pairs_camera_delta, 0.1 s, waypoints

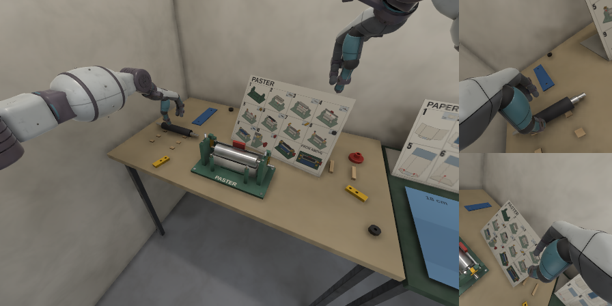R 287 -191 507, 0 76 65, 14 -65 75, 15, tips 21 33 153, 23 83 155, 9 54 93. L -265 -172 912, 2 72 69, -44 63 -64, 58, tips 22 -18 153, 33 -97 155, 9 -97 154. Base. Head 8 41. Camera 1355, 0 -75 -66

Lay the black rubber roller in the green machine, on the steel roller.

R: position x=-1 y=+0 z=+0 rotation rx=+0.0 ry=-0.3 rz=-0.4 grip=-1 thumb thumb_x=+0 thumb_y=+0 thumb_z=+0 index index_x=+0 index_y=-1 index_z=-1 middle middle_x=+0 middle_y=+0 middle_z=+0 | L: position x=+0 y=+28 z=+18 thumb thumb_x=+0 thumb_y=-1 thumb_z=+0 index index_x=+0 index_y=+0 index_z=+0 middle middle_x=+0 middle_y=-1 middle_z=+0 | base forward=+0 left=+0 turn_left=+0.0
